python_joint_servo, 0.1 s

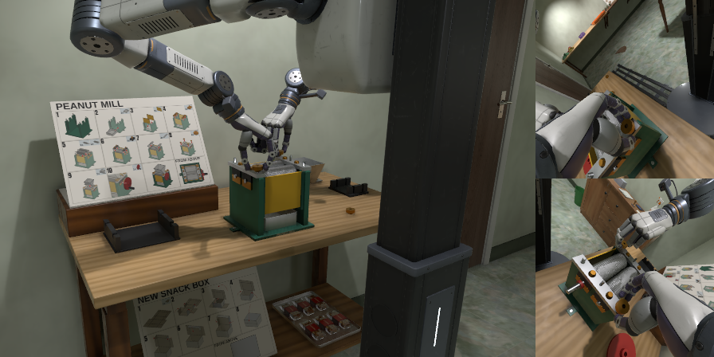R joints 67 37 -90 88 108 -58 -71, 479 -84 980, 0 0 -100, -33 95 0, 32, tips 14 24 124, 24 70 126, 6 70 126, -10 41 64, -22 40 58. L joints 77 43 -112 114 98 -39 -51, 356 71 980, 0 1 -100, 33 94 1, 31, tips 15 -24 125, 24 -70 125, 6 -70 125, -10 -40 65, -22 -40 58. Torso joints 876. Base. Camera -586 644 1261, 81 -52 -28, -54 -84 1
right.servo_j([1.162, 0.648, -1.579, 1.539, 1.877, -1.006, -1.232])
right.gripper.move(0.032)
right.move_thumb(0.014, 0.024, 0.124)
right.move_index(0.024, 0.070, 0.126)
right.move_middle(0.006, 0.070, 0.126)
right.move_ring(-0.010, 0.041, 0.064)
right.move_little(-0.022, 0.040, 0.058)
left.servo_j([1.342, 0.749, -1.951, 1.984, 1.704, -0.674, -0.894])
left.gripper.move(0.031)
left.move_thumb(0.015, -0.024, 0.125)
left.move_index(0.024, -0.070, 0.125)
left.move_middle(0.006, -0.070, 0.125)
left.move_ring(-0.010, -0.040, 0.065)
left.move_little(-0.022, -0.040, 0.058)
torso.move(0.876)
base.move(0.000, 0.000, 0.000)

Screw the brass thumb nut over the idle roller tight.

right.servo_j([1.190, 0.543, -1.587, 1.397, 1.953, -1.232, -1.560])
right.gripper.move(0.031)
right.move_thumb(0.014, 0.023, 0.124)
right.move_middle(0.006, 0.071, 0.126)
right.move_ring(-0.010, 0.041, 0.065)
right.move_little(-0.022, 0.039, 0.059)
left.servo_j([1.305, 0.820, -1.952, 2.093, 1.294, -0.560, -0.310])
left.move_index(0.024, -0.070, 0.126)
left.move_ring(-0.010, -0.040, 0.066)
left.move_little(-0.022, -0.040, 0.059)
